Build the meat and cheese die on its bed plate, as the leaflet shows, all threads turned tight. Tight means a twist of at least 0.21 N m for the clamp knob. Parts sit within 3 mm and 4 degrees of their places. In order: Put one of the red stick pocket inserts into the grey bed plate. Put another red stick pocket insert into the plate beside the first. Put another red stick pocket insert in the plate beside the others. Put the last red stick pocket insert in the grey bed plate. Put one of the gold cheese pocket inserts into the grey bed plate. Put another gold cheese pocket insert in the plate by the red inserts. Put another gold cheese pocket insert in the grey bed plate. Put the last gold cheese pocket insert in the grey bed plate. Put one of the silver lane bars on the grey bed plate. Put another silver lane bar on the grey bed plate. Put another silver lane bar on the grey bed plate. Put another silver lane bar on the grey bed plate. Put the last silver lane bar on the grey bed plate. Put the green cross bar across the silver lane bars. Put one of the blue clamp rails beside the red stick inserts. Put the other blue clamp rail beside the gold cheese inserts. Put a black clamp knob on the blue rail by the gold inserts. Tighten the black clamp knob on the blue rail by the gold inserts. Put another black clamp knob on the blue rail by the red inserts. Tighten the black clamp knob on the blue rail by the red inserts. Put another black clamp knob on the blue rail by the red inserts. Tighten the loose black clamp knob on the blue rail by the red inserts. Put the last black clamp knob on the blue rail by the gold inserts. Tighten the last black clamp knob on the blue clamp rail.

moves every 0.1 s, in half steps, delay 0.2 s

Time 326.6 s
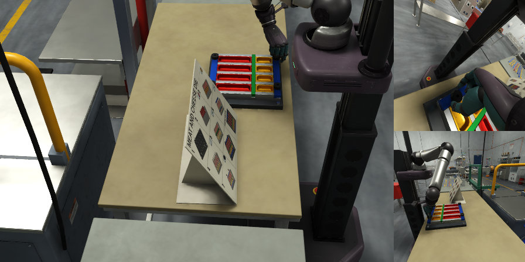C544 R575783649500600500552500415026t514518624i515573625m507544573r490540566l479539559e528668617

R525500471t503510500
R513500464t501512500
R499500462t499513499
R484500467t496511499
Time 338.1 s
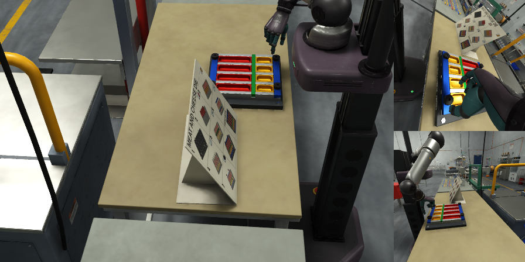C544 R573767647501600500442501419040t515509624i515585625m506543574r490540566l478538559e544655629

R479400436
R484422449
R489450467
R496474483
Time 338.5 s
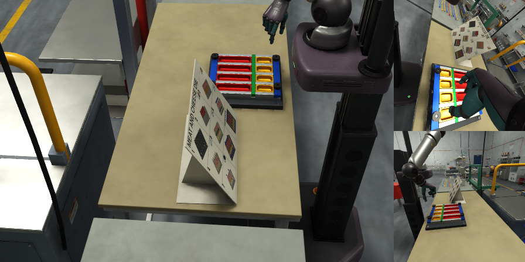C544 R569749636500600501442501419041t515508624i515585625m506543574r490540566l478539559e540637616

R499490492499500502500
hold
hold
hold
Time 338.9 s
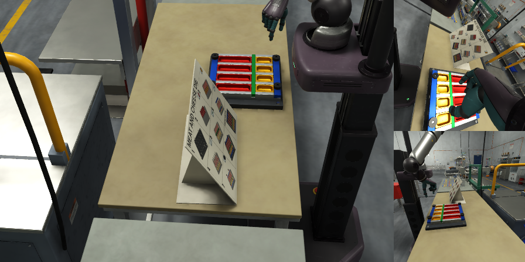C544 R568744633500600501442500419041t515508624i515585625m506543574r490540566l478539559e540631611

hold
hold
hold
hold
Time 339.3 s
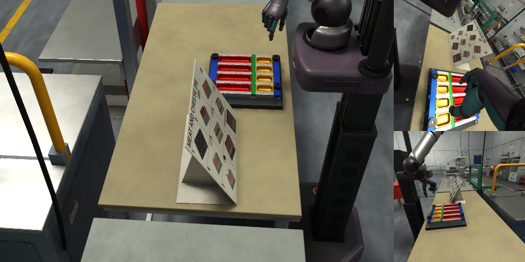C544 R568744633500600500442500419041t515508624i515585625m506543574r490540566l478539559e540631611

hold
hold
hold
hold
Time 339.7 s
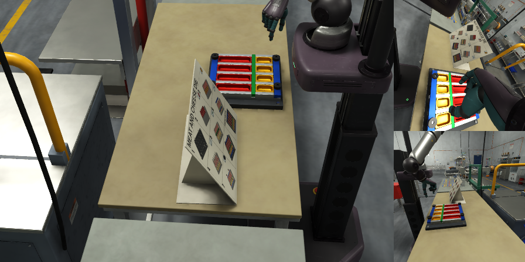C544 R568744633500600500442500419041t515508624i515585625m506543574r490540566l478539559e540631611

done
